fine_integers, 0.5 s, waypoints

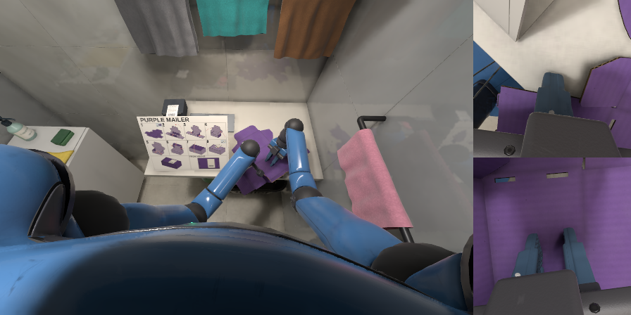R 513 -99 20, -31 27 -91, 66 75 0, 26. L 442 44 14, 2 15 -99, 70 -71 -10, 0. Base. Camera 93 10 801, 47 7 -88, 15 -99 0
51255,-9857,1970,-9663,-25589,-2098,2575,44234,4375,1424,-27883,-11280,-1057,0,0,0,0

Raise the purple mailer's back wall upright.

50948,-9576,1115,-9048,-25691,-2020,2563,43703,4288,1074,-27742,-11524,-856,2,13,8,2
